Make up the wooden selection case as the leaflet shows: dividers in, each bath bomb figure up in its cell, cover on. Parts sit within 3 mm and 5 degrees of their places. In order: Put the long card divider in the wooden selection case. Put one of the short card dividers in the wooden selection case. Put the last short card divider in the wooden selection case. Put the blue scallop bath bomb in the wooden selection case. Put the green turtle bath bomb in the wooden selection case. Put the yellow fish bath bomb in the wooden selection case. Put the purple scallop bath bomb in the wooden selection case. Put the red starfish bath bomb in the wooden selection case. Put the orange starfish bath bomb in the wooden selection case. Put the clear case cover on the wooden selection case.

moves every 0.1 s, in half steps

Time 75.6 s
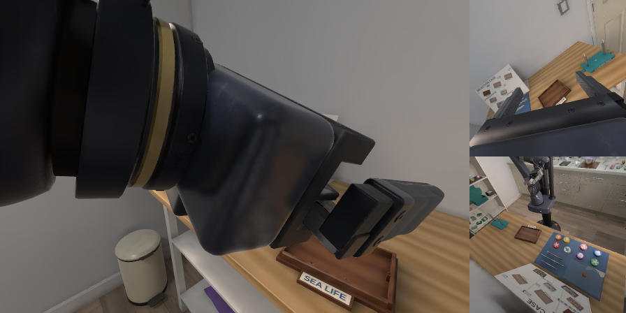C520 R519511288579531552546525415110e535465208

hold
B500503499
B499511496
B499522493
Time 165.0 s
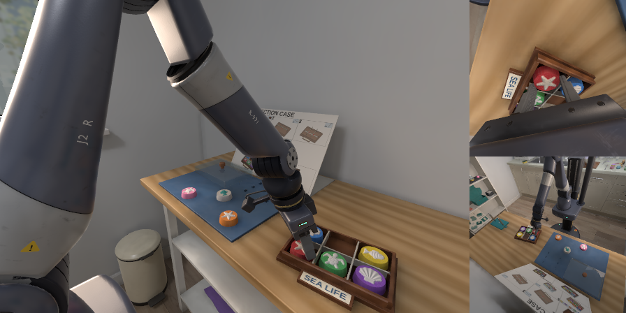C520 R538589346534594506485499599049e475467312

R498500498500500500505
hold
hold
R500498500
R500488500
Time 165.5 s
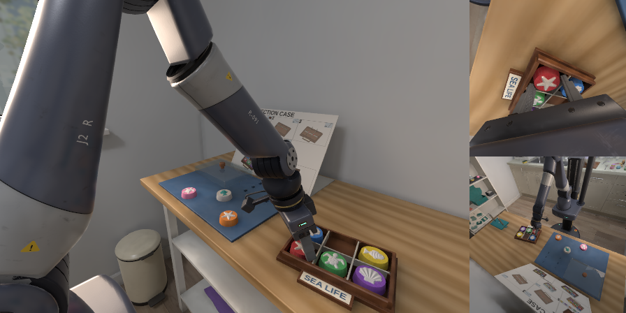C520 R538589346534594506485499599054e475467312

R498476500500500500512
R490456505
R477440517
R446442537500496502500
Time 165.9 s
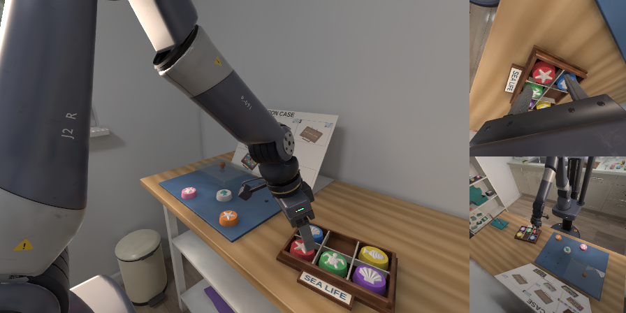C520 R535580348534594506485499599066e469463309

R418456559500494502500
R404474571500494502500
R400490572500492504500
R398500574500492504500
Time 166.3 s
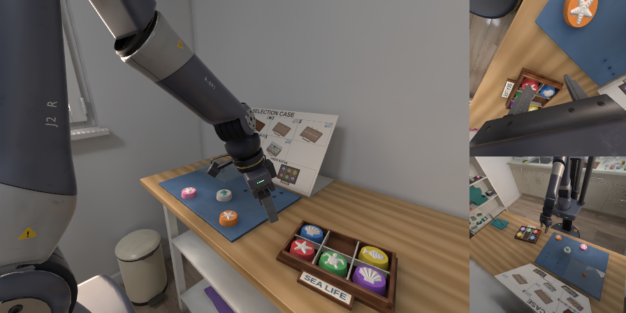C520 R516574363532594507480499598066e458460309

R402506574500494504500
R414514565500494502500
R431520550500496502500
R454522533
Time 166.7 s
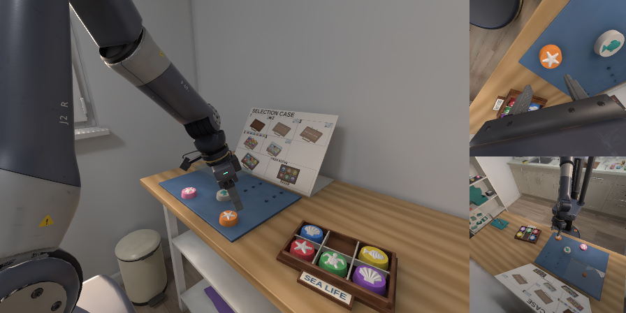C520 R497577377531595507477500597066e453462316

R477522517500498502500
R492514506
hold
hold
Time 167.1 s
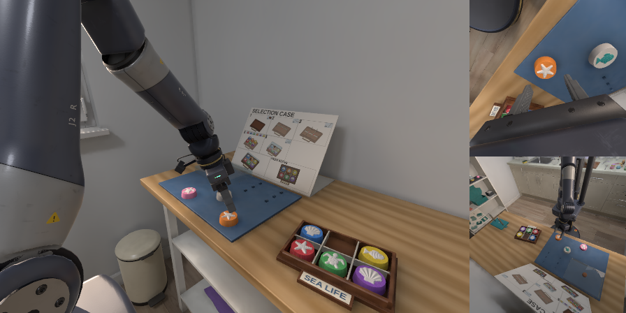C520 R494580379530595507476500597066e453463319

hold
R500506498502500500497
R500516498
R502528498
